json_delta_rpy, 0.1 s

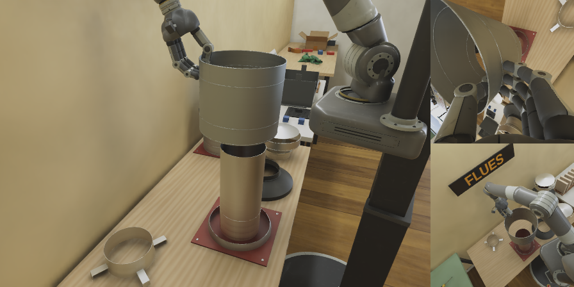R 483 247 599, -39 -17 -90, 83 36 -43, 0, tips 0 -12 175, 30 10 177, 0 11 178, -30 6 176. Camera -60 932 809, 51 -72 -47, -82 -58 0

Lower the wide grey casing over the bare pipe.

{"arm": {"position": {"x": -3.0, "y": 2.3, "z": -21.2}, "rotation": {"roll": 0.1, "pitch": 0.0, "yaw": -0.8}}}
